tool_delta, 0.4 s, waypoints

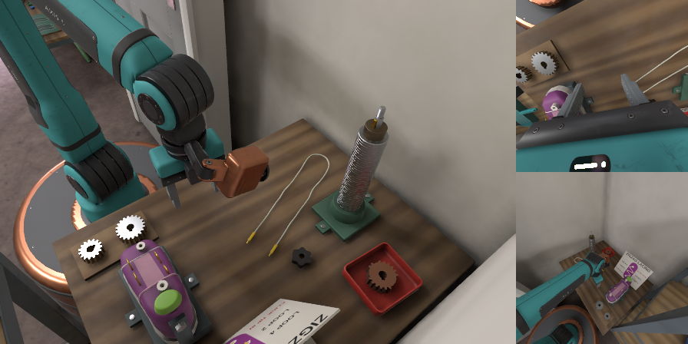R -106 523 399, 1 100 0, 87 -1 49, 67. Camera 1373, 1 76 65, 100 -2 0

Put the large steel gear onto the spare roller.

R539397516501500452500
